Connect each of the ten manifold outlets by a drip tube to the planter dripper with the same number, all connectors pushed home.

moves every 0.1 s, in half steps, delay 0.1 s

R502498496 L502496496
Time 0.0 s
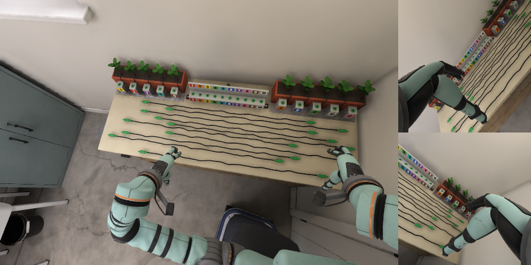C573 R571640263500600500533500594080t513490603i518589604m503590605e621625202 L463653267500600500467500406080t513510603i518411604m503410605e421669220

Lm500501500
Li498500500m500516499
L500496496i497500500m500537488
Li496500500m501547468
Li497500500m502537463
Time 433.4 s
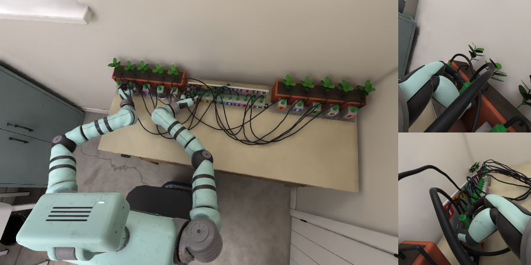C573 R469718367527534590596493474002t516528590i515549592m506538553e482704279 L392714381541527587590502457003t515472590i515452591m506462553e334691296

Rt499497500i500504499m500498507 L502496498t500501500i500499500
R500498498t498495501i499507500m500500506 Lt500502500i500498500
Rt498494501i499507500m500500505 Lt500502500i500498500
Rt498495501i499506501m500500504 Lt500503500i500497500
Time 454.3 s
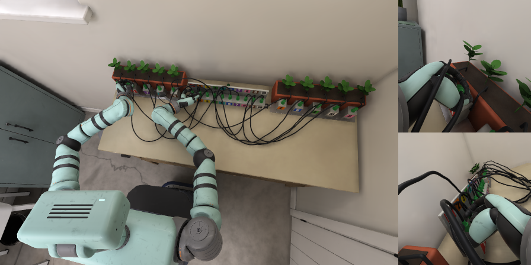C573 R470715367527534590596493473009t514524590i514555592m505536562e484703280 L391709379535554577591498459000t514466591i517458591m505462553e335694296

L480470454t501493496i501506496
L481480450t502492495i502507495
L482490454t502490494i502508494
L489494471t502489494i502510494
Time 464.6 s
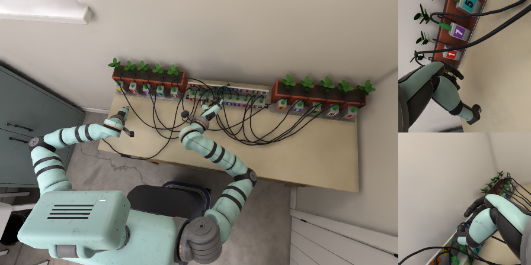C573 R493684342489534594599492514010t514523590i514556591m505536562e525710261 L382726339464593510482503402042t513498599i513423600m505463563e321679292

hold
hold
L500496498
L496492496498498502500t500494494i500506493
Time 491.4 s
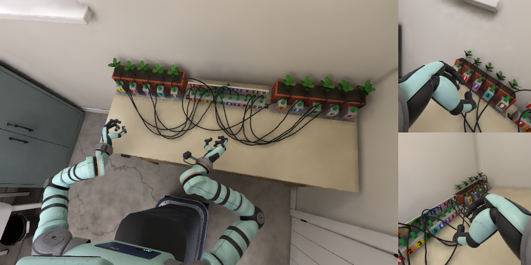C573 R495689297490552585598493516010t514523590i514556591m505536562e528708222 L399689314569539562568495427010t514477590i515444592m505464562e323706252

hold
hold
B500500500
B503496500
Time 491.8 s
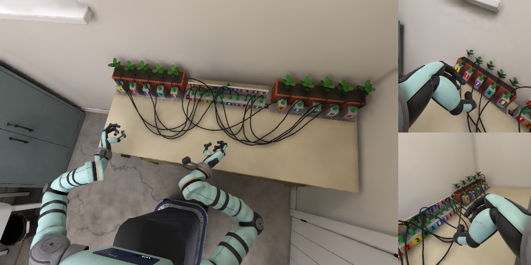C573 R495691296490553584598493516010t514523590i514556591m505536562e527708219 L399690313569539561568495427010t514477590i515444592m505464562e322706250

B511488500
B522478500
B531469500
B537462500
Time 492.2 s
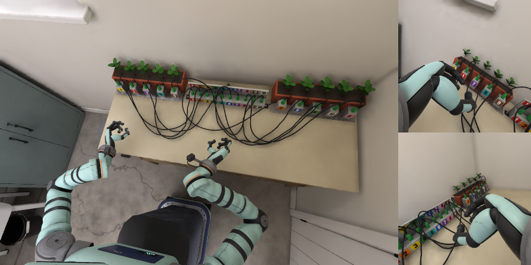C573 R504689301490552585598493516010t514523590i514556591m505536562e538708226 L408689319569539561568495427010t514477590i515444592m505464562e333706257

B540459500
B539461501
B535465501
B527472500
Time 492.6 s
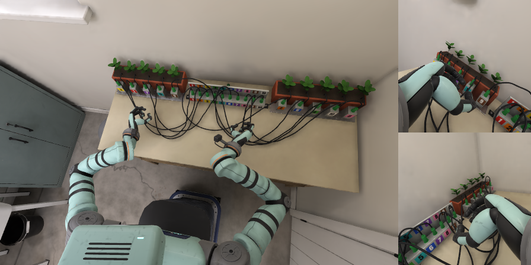C573 R525691317489553584598494516010t514523590i514556591m505536562e558708240 L429690334568540561568495427010t514477590i515444592m505464562e352706270

B518481500
B508492500
hold
hold
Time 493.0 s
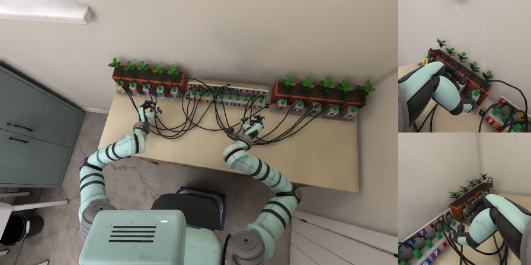C573 R531690320489553584598494516010t514523590i514556591m505536562e563707244 L435690337568539561568495427010t514477590i515444592m505464562e357706273

R515488493494508501500 B500500500
R545486494488516503500
R573486495488520503500
R591484491492524503500
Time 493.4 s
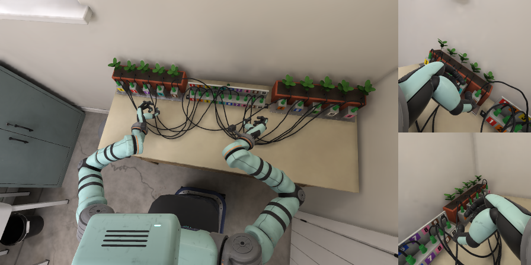C573 R539688319497558581600495507010t514523590i514556591m505536562e568701244 L434690337569539561568495427010t514477590i515444592m505464562e358706274

R602484488498524502500
R606486486502522500500
R610492483506520499500
R614496481512518499500
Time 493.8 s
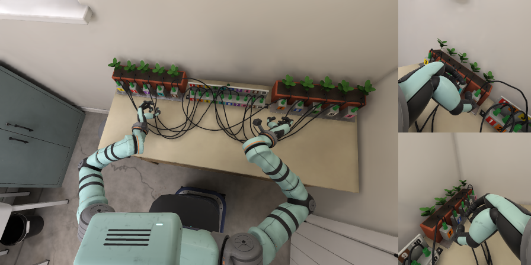C573 R563686316509558581600497491010t514523590i514556591m505536562e573703235 L434690337569539561568495427010t514477590i515444592m505464562e358706274

R615500479516518498500
R613504475518518498500
R611506473522516496500
R609508471524516496500
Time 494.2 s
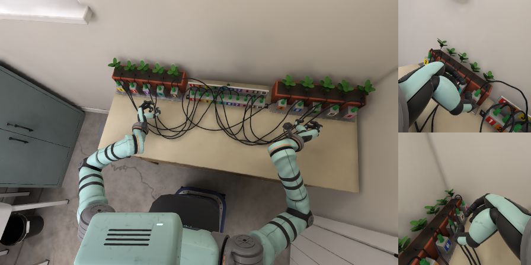C573 R589686312520547586598498479010t514523590i514556591m505536562e572713223 L435690337569539561568495427010t514477590i515444592m505464562e358706274

R599512474526514497500
R586514480526512497500
R565514490522510496500
R544514498517508496500
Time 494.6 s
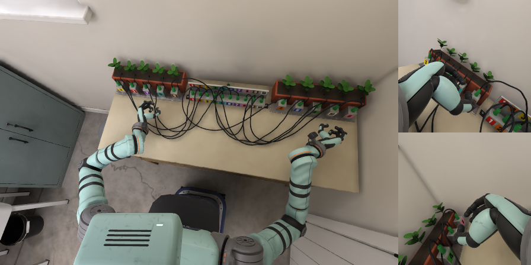C573 R607689308527532591596501471010t514523590i514556591m505536562e568719216 L435690337569539561568495427010t514477590i515444592m505464562e358706274

R522508500510504497500
hold
hold
hold
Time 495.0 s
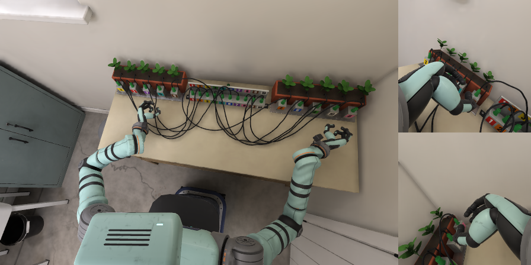C573 R611690308530526592595502469010t514523590i514556591m505536562e566721215 L435690337569539561568495427010t514477590i515444592m505464562e358706274

hold
hold
R498496500
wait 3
R496514520499500494500
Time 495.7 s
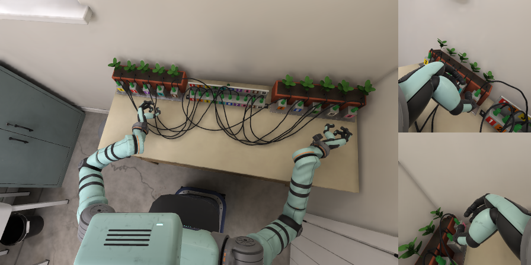C573 R611690309530526592595502469010t514523590i514556591m505536562e566721216 L435690337569539561568495427010t514477590i515444592m505464562e358706274

R496532542495502485500
R495538554494502479500
R490538559492500477500
R490532557494498479500
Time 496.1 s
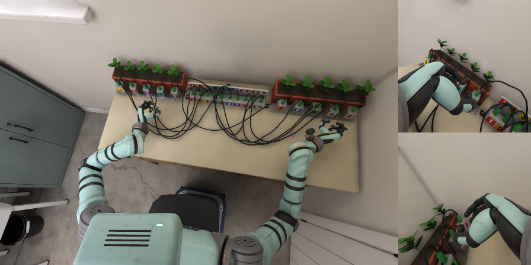C573 R611698318534526590594489468010t514523590i514556591m505536562e561723222 L435690337568539561568495427010t514477590i515444592m505464562e358706274

R493522548495500485500
R497510534497500490500
R500502524
R501498510
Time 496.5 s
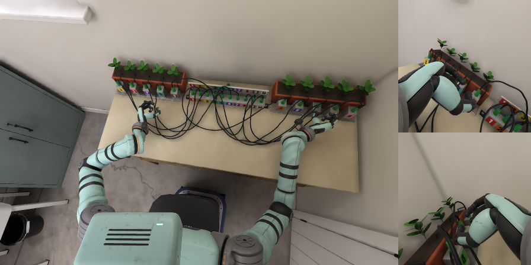C573 R610702328536525590592478469010t514523590i514556591m505536562e559722229 L434690337569539561568495427010t514477590i515444592m505464562e358706274

R500496502500500500500
hold
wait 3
R498498496
R500498496
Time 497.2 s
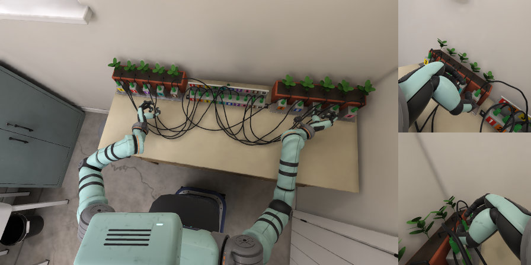C573 R610702330536525590592478469010t514523590i514556591m505536562e559722229 L434690337569539561568495427010t514477590i515444592m505464562e358706274

hold
hold
hold
R501496512
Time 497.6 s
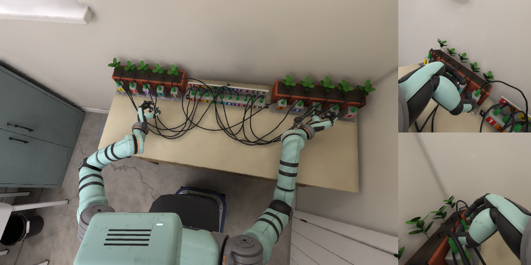C573 R610703329536525590592478469010t514523590i514556591m505536562e559722229 L434690337569539561568495427010t514477590i515444592m505464562e358706274

R501494528500498498500
R500496536500498500500
R500500536502500504500
R501504528503500510500
